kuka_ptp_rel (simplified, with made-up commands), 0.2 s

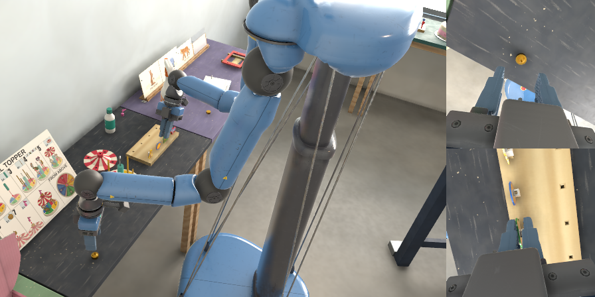R joints 30 -6 95 23 -94 -101, 381 -289 56, 12 38 -92, 95 -31 0, 10. L joints 12 8 89 2 -96 -6, 482 291 92, 2 -3 -100, 9 -100 3, 46. Torso joints 721. Base. Camera 162 1113 1141, -1 -78 -62, -99 -8 12

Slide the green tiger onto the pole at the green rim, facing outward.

R: PTP_REL {A1 -0.74, A2 -1.07, A3 5.34, A4 0.23, A5 -3.60, A6 2.37}
R: GRIP(6.5)
L: PTP_REL {A1 0.04, A2 -0.03, A3 0.06, A4 0.02, A5 -0.01, A6 -0.04}
